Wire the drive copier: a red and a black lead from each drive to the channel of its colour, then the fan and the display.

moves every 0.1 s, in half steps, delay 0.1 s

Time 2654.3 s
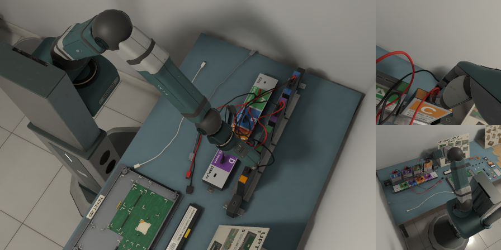C563 R525814372515599507574494433000t513538624i517555626m507545562e439704418

R498502501
R498498501
R500496500
R501496502
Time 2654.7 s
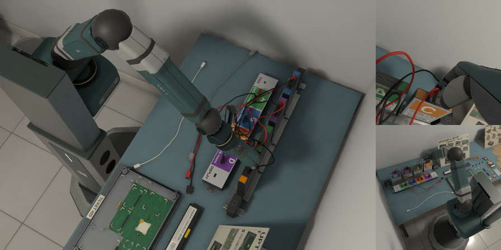C563 R525813372514599507574494433000t513538624i517555626m507545562e438704418

R501500502
hold
R500502500
hold
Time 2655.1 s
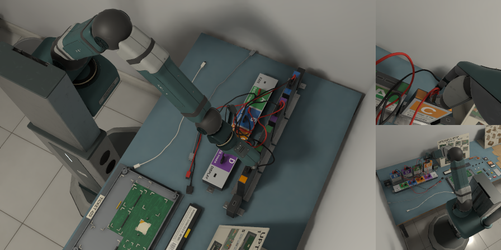C563 R525813372514599507574494433000t513538624i517555626m507545562e438704418

hold
R501502502
R501504502
R501506502
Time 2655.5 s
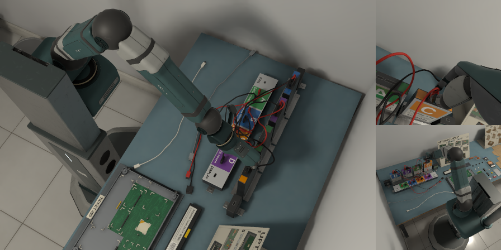C563 R525813372514599507574494433000t513538624i517555626m507545562e439704418

R500508500
hold
hold
hold
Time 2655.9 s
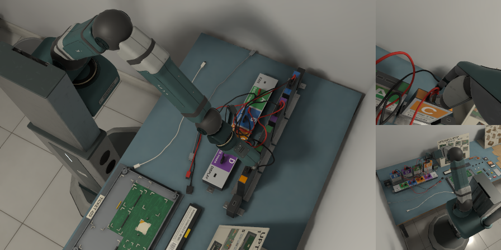C563 R525814372515599507574494433000t513538624i517555626m507545562e439704418

R500502500
R500498500
R500496500
hold
hold
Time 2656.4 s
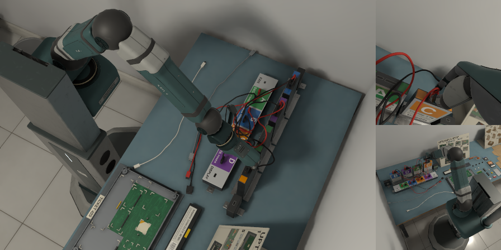C563 R525813372514599507574494433000t513538624i517555626m507545562e438704418

R500502500
hold
R500502500
hold
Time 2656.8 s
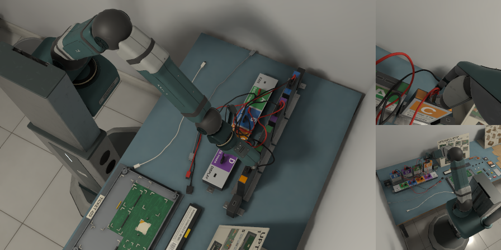C563 R525813372514599507574494433000t513538624i517555626m507545562e439704418

hold
hold
R501504502
R503506500
R503508500
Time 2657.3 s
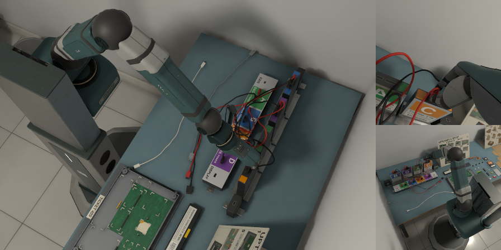C563 R525813372514599507574494433000t513538624i517555626m507545562e439704418

hold
R500506500
hold
hold
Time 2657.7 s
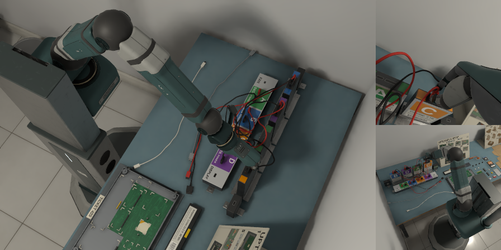C563 R526814372515599507574494433000t513538624i517555626m507545562e439704418

R500502500
R500498500
R498496501
R498496501
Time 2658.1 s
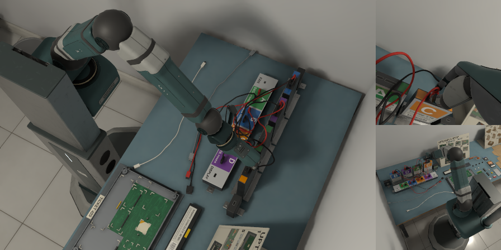C563 R525813372514599508574494433000t513538624i517555626m507545562e439704418

hold
R500502500
hold
R500502500
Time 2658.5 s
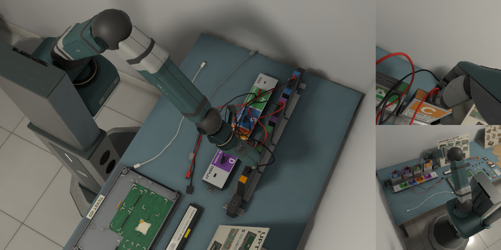C563 R525813372514599507574494433000t513538624i517555626m507545562e438704418

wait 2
R500502500
R500504500
R501506502
R501508502
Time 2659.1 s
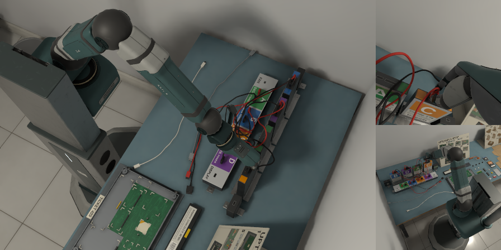C563 R525813372515599507574494433000t513538624i517555626m507545562e439704418

hold
hold
hold
R500502500
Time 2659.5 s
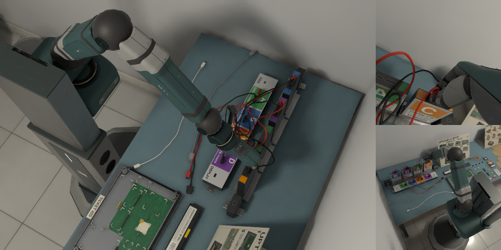C563 R525814372515599507574494433000t513538624i517555626m507545562e439704418

R500498500
R500496500
R500496500
R500500500
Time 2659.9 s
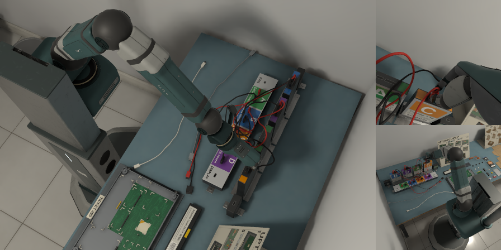C563 R525813372514599507574494433000t513538624i517555626m507545562e438704418

hold
R500502500
hold
hold
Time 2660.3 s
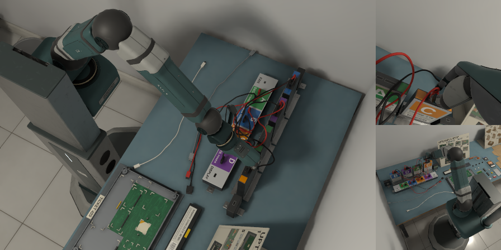C563 R525813372514599507574494433000t513538624i517555626m507545562e439704418

hold
R501504502
R501506502
R500508500
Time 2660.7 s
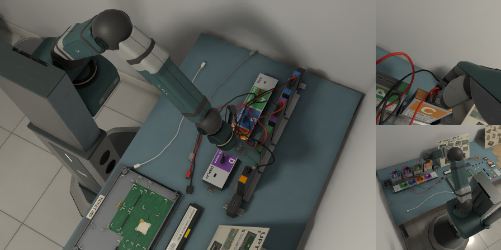C563 R525813372515599507574494433000t513538624i517555626m507545562e439704418

hold
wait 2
R500502500
R500498500
R501496502
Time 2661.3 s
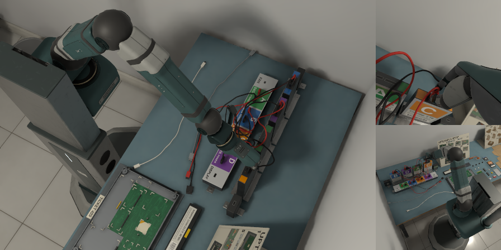C563 R525814372514599507574494433000t513538624i517555626m507545562e439704418

R500496503
hold
R501502502
hold
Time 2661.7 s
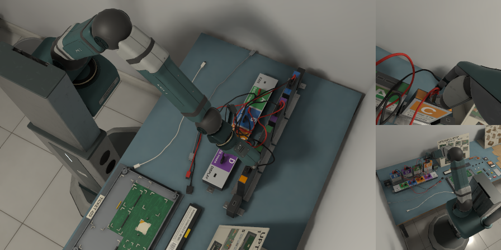C563 R525813372514599508574494433000t513538624i517555626m507545562e438704418

hold
hold
R500502500
R500504500
